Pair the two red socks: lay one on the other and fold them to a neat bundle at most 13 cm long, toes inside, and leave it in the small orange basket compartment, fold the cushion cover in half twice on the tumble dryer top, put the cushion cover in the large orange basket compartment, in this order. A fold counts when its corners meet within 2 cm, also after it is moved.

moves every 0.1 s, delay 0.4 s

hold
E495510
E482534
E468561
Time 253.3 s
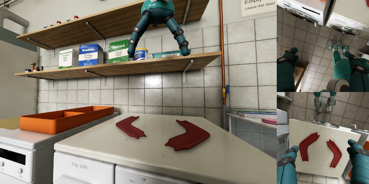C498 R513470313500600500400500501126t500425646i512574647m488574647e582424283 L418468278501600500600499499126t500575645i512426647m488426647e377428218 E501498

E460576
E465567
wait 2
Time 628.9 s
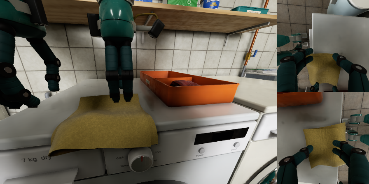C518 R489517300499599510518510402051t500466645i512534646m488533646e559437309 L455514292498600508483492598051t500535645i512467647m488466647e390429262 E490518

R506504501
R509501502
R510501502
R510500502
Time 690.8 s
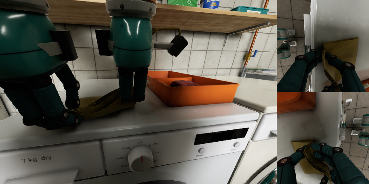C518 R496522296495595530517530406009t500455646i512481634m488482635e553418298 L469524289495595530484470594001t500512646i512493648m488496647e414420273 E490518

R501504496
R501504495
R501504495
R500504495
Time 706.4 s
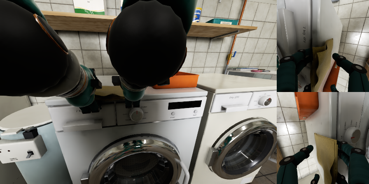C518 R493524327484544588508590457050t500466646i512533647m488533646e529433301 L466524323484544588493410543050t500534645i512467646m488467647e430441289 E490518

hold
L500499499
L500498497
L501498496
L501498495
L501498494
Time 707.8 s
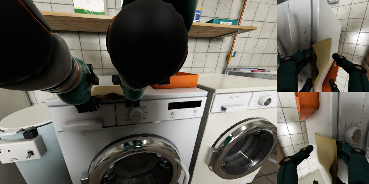C518 R493523327484544589508590457050t500466646i512533647m488533646e529433301 L466521318484544588492410543050t500534645i512467646m488467647e430440289 E490518

L500500500
hold
L501501498
L501502496
L501505495
L501507495e507505504
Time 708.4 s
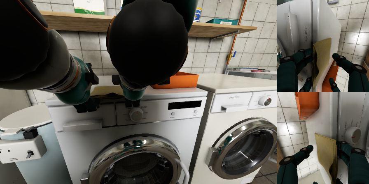C518 R493523327484544589508590457050t500466646i512533647m488533646e529433301 L466521318484544588492410543050t500534645i512467646m488467647e430440289 E490518

L500511496
L500514498
L500516499
L500514501
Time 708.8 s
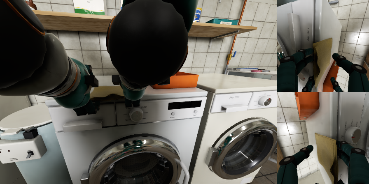C518 R493524327484544589508590457050t500466646i512533647m488533646e529433301 L467523316484544588492410543050t500534645i512467646m488467647e432442290 E490518

L500511502
L500508502
hold
L499501501
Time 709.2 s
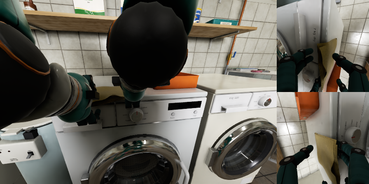C518 R493524327484544589508590457050t500466646i512533647m488533646e529433301 L467530315484544588492410543050t500534645i512467646m488467647e434448292 E490518

hold
hold
L500499503
L499498507e499495498
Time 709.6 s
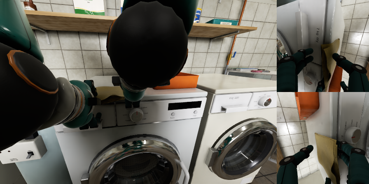C518 R493524327484544589508590457050t500466646i512533647m488533646e529433301 L467532316484544589492410543050t500534645i512467646m488467647e434450292 E490518

L498498510e498492498
L498498511
L498499511
L499497510
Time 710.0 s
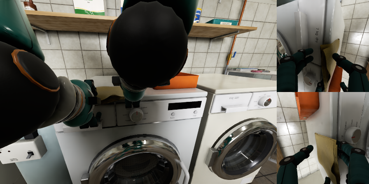C518 R493524327484544589508590457050t500466646i512533647m488533646e529434301 L467532317484544589492410543050t500534645i512467646m488467647e433450292 E490518

L499498506
L499497504
L500496502
L500495500
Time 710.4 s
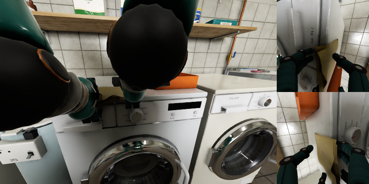C518 R493524327484544589508590457050t500466646i512533647m488533646e529433301 L466531322484544588492410543050t500534645i512467646m488467647e432447291 E490518

L500494499
L500494499
L500494498
L500494498
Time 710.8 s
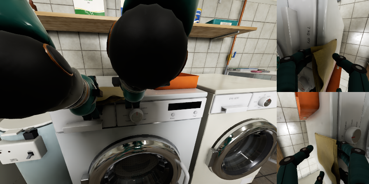C518 R493524327484544589508590457050t500466646i512533647m488533646e529434301 L466530323484544588492410543050t500534645i512467646m488467647e431446290 E490518

L501494498e502492499
L501494499
L501495499
L500496499
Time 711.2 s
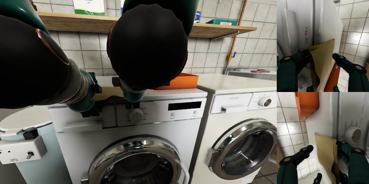C518 R493524327484544589508590457050t500466646i512533647m488533646e529434301 L465527322484544588492410543050t500534645i512467646m488467647e430444290 E490518

hold
L500499500
hold
hold
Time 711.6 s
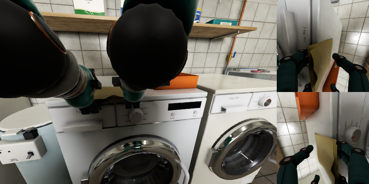C518 R493524327484544589508590457050t500466646i512533647m488533646e529433301 L466525322484544588492410543050t500534645i512467646m488467647e430441289 E490518

Rt500504500i500496500m500496500 L500501500t500496500i500504500m500505499
R500501499t500505500i500495500m500495500 L500502499m500506499
R500502498t500505500i500495500 L500503499t500496500i500505500
R500503498t500505500i500495500m500495500 L500503498t500496500i500505500m500505500
R500503499t500505500i500495500m500495500 L500503498t500496500i500505500m500504500
R501503499t500505500i500495500m500495500 L500504498t500496500i500504500m500504500
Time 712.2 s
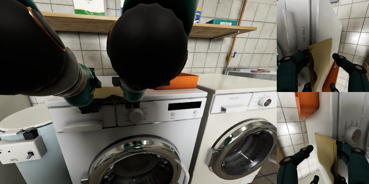C518 R493524327484544589508590457047t500467646i512531647m488532646e529434301 L466525322484544588492410543047t500532645i512468646m488469647e430441289 E490518

R501503498t500505500i500495500m500495500 L501503499t500496500i500504500m500504500
R500503498t500505500i500495500m500495500 L501503499t500496500i500504500m500504500
R500503498t500505500i500495500m500495500 L500503498t500496500i500504500m500504500
R500503499t500505500i500494500m500495500 L500503498t500496500i500504500m500504500
